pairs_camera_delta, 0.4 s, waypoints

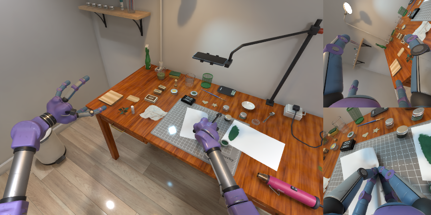R 262 113 983, 22 -8 97, 15 99 4, 0, tips 0 -7 179, 11 2 183, 2 12 183, -10 1 183. L -371 -58 786, 43 -56 71, 83 56 -6, 195, tips 0 110 179, 110 0 179, 0 -110 179, -110 0 179. Camera 785, 0 -74 -68

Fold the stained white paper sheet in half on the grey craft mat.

R: position x=+5 y=-1 z=+0 rotation rx=-6.0 ry=+6.1 rz=-6.8 grip=+61 thumb thumb_x=+0 thumb_y=-35 thumb_z=-1 index index_x=+29 index_y=-2 index_z=-7 middle middle_x=-2 middle_y=+31 middle_z=-5 ring ring_x=-34 ring_y=+0 ring_z=-5 | L: position x=+0 y=+0 z=+0
